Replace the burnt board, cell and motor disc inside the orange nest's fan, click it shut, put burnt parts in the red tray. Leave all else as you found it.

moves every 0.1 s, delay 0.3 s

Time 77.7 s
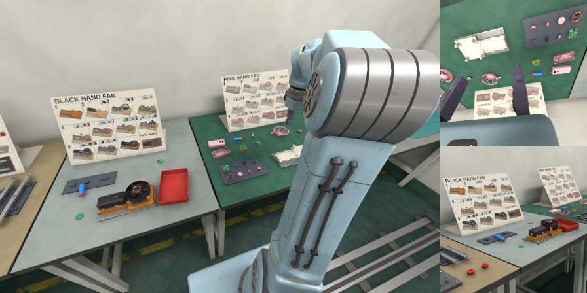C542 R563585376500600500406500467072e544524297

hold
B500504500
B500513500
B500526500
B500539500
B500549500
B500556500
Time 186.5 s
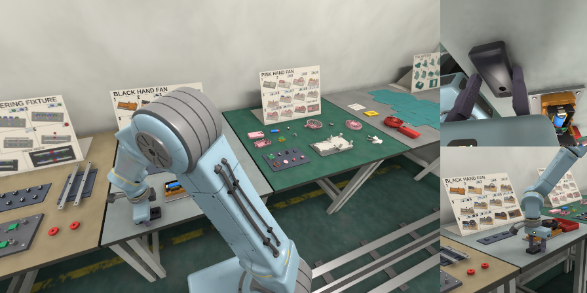C542 R439647326500600501468499595048e490537299

hold
hold
hold
hold
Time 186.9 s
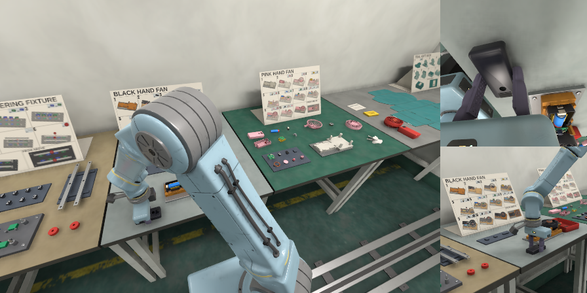C542 R439647326500600501468499595039e490537299

hold
R501489501
R503476504
R511467515
R519465526
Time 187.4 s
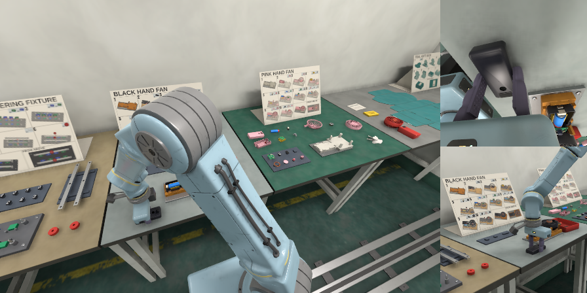C542 R439645326500600501468499595039e491536299

R526470536
R530479541
R532491543
R530500540
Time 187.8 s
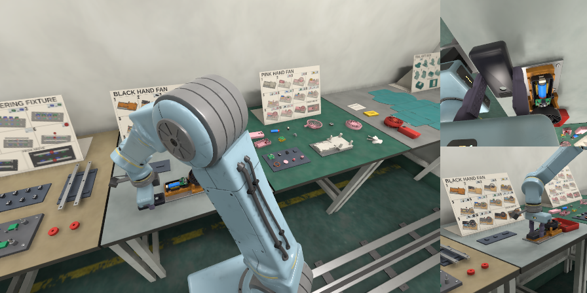C542 R446631337499600501468499595039e501532299

R522509530
R512514516
R504510506
hold
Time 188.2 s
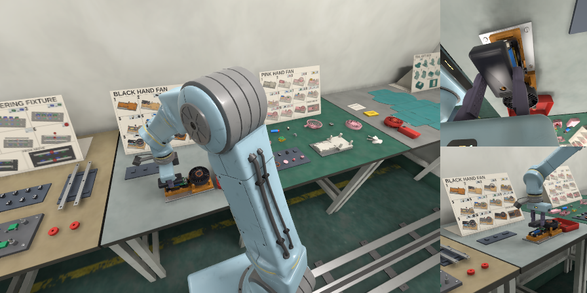C542 R458630353499600500468499595039e505532305

R500500500
hold
hold
R500505499
R500510498500499500500
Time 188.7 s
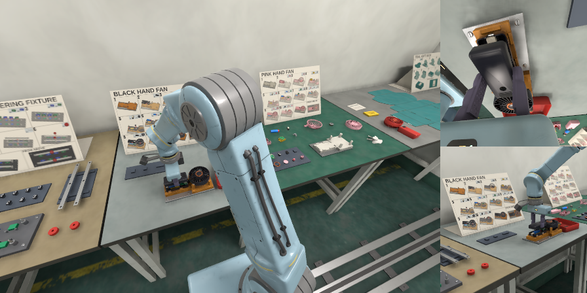C542 R459633355500600501468499595039e504533306

R500513499
R500511500
R501507500
hold
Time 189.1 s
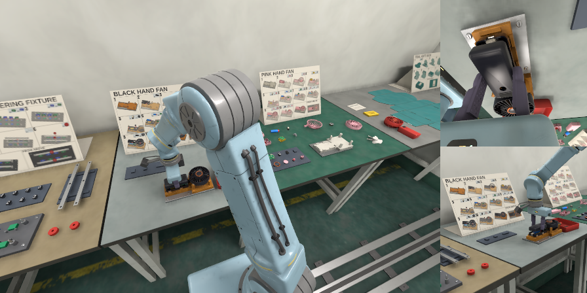C542 R460636355500600501467499594039e503534308

hold
hold
R500503500
R500505500
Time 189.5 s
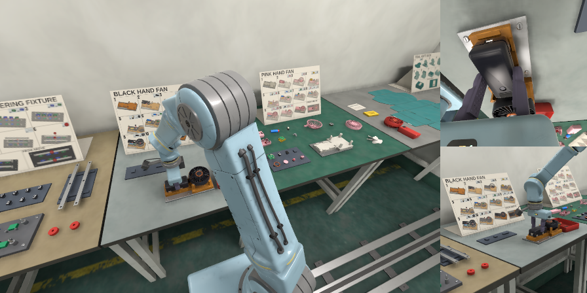C542 R460638355499600501467499594039e503534308

R500508500
R500510500
hold
hold
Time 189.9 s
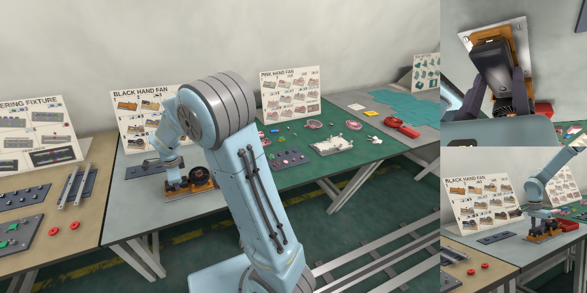C542 R459638355500600500467499594039e502534309

hold
hold
R501503500e503501502
R501498500
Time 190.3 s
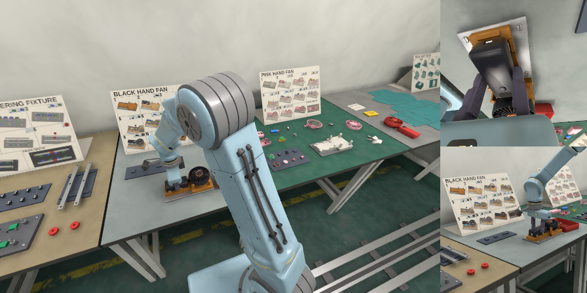C542 R459638355500600500467500594039e502535309

R501497500
hold
hold
R500500500
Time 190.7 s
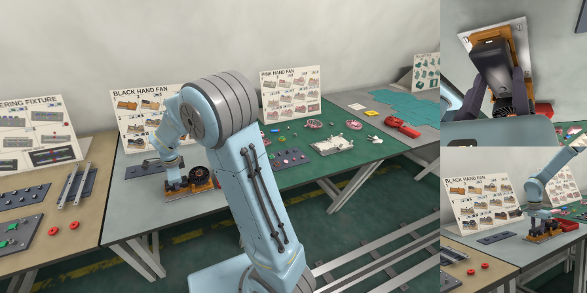C542 R460638355500600501467499594039e503534309

hold
hold
hold
R500500500500500500510
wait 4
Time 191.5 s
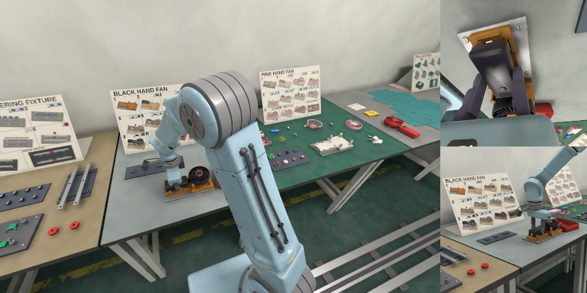C542 R459638355500600501467499594045e503534309

hold
R500490501
R501480501
R503469499
R504463495
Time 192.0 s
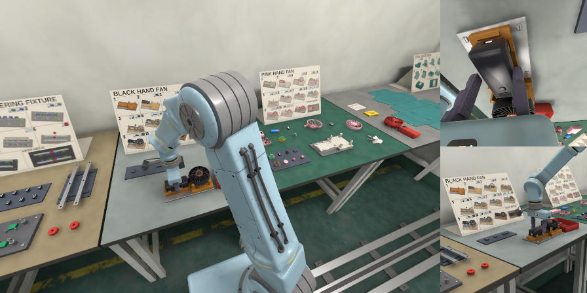C542 R459636355500600500467500594049e504534308

R508458489
R512458486
R512467486
R508479489
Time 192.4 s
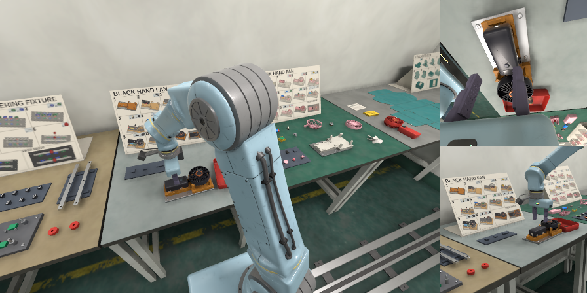C542 R461621353500600501467499594049e511529301

R504491494
hold
R500500500
hold
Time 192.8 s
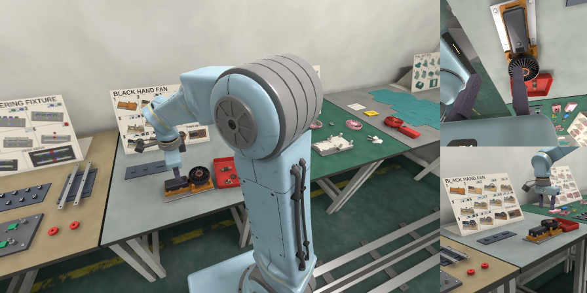C542 R465611348499600501467499594049e517525294

hold
hold
hold
hold
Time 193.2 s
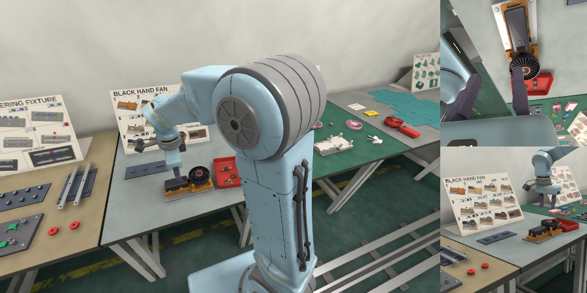C542 R465611348500600501467499594049e517525294

hold
hold
hold
hold
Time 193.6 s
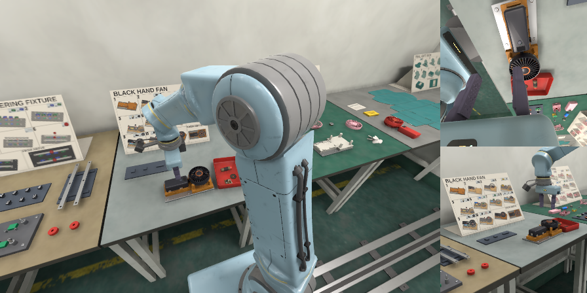C542 R465611348500600501467499594049e517525294

done
